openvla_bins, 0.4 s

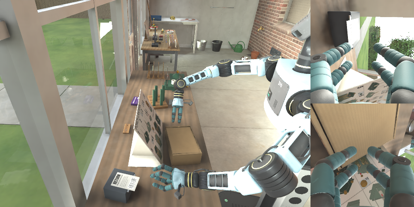R 127 102 1212, -10 99 -8, -3 -9 -100, 17, tips 19 -17 131, 19 17 131, -19 16 131, -19 -16 131. L 1 324 882, -95 4 31, -19 -87 -46, 36, tips 19 26 131, 19 -26 131, -19 -26 131, -19 26 131. Base. Camera 864, 2 -86 -51

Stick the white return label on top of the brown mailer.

128 128 128 128 128 128 39 128 128 128 128 128 128 128 128 128 128 128 128 89 160 147 128 128 128 83 128 128 128 128 128 128 128 128 128 128 128 128 128 128 128
